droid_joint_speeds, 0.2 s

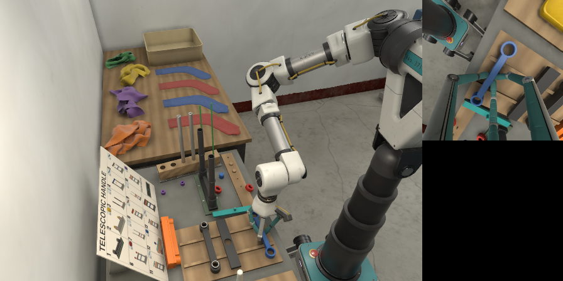R joints 62 20 -109 108 55 -74 88, 396 39 30, 0 0 -100, 99 16 0, 12, tips 0 -17 199, 8 8 198, -8 7 198. Torso joints 473. Base. Camera 610 594 951, -6 -76 -65, -100 10 -2

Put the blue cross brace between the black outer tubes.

[0.00, 0.00, 0.00, 0.00, 0.00, 0.00, 0.00, 1.00, 0.000, 0.000, 0.000, 0.006, -0.003, 0.000, -0.005, -0.004, 0.003, 0.000, 0.000, 0.000, 0.00]
